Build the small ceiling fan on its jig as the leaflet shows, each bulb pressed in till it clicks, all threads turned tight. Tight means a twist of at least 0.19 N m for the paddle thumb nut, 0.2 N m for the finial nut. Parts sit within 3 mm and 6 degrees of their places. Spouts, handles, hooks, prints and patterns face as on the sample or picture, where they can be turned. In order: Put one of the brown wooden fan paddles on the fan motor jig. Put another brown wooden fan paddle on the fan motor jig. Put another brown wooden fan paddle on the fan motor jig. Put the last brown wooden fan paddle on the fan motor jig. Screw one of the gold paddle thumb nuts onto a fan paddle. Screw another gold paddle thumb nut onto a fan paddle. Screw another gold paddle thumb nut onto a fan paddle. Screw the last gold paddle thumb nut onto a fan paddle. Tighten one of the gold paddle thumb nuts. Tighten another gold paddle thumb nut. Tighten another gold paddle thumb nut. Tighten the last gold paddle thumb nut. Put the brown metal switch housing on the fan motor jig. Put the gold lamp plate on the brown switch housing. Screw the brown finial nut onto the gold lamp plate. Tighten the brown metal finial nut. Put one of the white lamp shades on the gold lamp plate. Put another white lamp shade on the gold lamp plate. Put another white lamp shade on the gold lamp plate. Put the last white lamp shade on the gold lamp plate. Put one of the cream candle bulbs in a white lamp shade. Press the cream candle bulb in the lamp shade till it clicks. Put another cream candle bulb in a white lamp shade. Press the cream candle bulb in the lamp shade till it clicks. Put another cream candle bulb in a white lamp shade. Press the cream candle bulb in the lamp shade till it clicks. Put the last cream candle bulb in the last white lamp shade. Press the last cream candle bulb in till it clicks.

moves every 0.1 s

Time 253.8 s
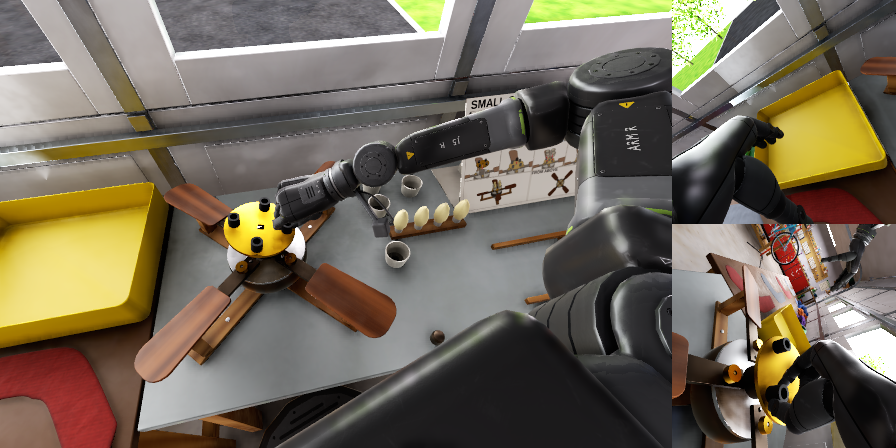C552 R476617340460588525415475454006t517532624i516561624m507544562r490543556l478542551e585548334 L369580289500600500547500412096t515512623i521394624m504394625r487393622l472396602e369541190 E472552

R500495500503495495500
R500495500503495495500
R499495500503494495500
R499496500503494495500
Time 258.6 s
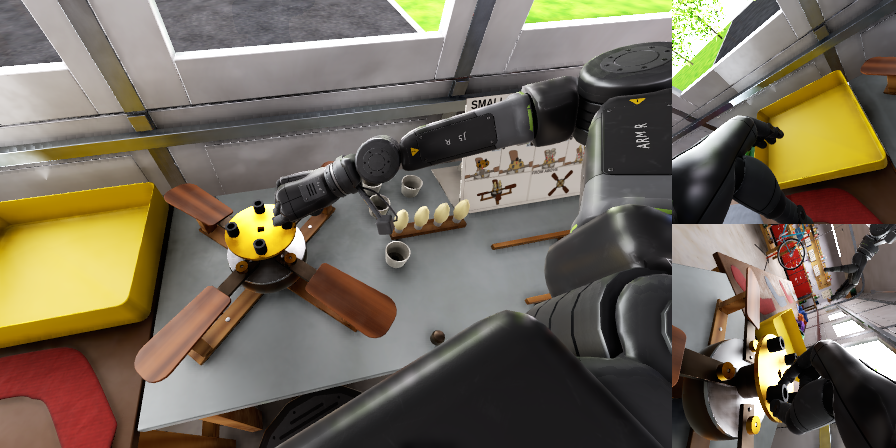C552 R476614340457585531418477448006t515533624i516562625m507544562r490543556l478542551e586547333 L369580289500600500547500412096t515512623i521394624m504394625r487393622l472396602e369541190 E472552

R500500499505499502500
R500501499504499501500
R501501499
R501501499
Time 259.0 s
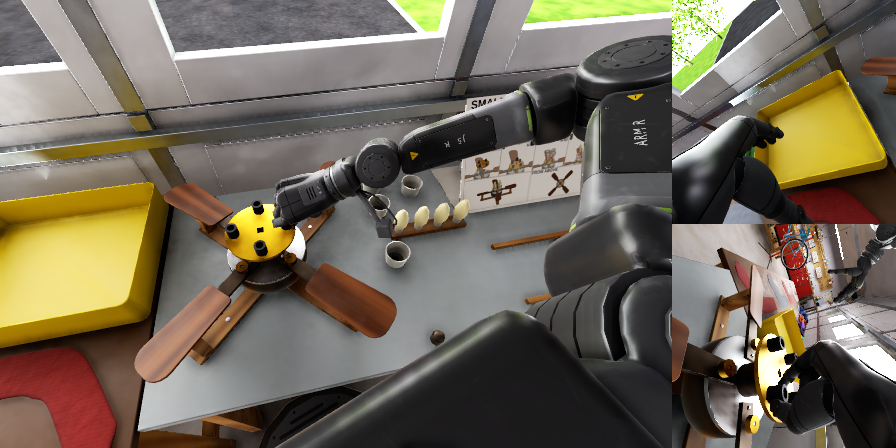C552 R476615340456583534418478447006t515533624i516562625m507544562r490543556l478542551e585545333 L369580289500600500547500412096t515512623i521394624m504394625r487393622l472396602e369541190 E472552

R501502499
R501502499
R501503499
R501503499
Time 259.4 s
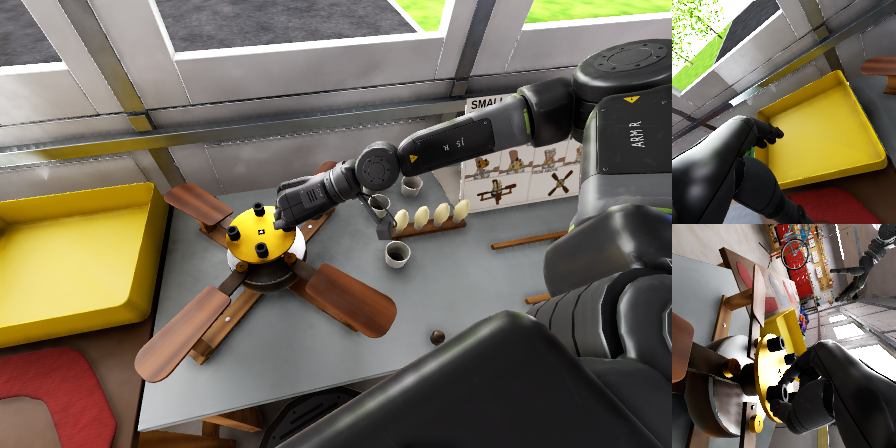C552 R476616340456583534418478447006t515533624i516562625m507544562r490543556l478542551e585546333 L369580289500600500547500412096t515512623i521394624m504394625r487393622l472396602e369541190 E472552

R500503499
R500503499
R501503500
R501503500
